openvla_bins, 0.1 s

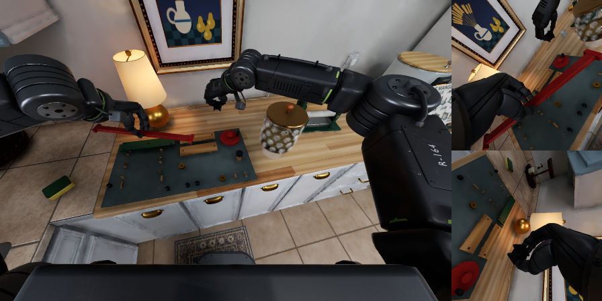R -32 -177 558, 7 14 99, -99 -11 8, 22, tips 13 21 105, 19 56 105, 5 56 105, -8 35 47, -18 35 43. L -233 -54 418, -1 62 79, -14 78 -61, 10, tips 13 -28 104, 20 -50 106, 5 -50 105, -9 -35 47, -18 -35 43. Base. Head 0 52. Camera 664, 0 -61 -79

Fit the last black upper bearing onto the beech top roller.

128 128 128 128 128 128 21 128 128 128 128 128 128 128 128 128 128 128 128 128 128 128 128 128 128 128 128 128 0 128 128 128 128 128 128 128 128 128 128 128 128 128 128 128 134 109 130 128 128
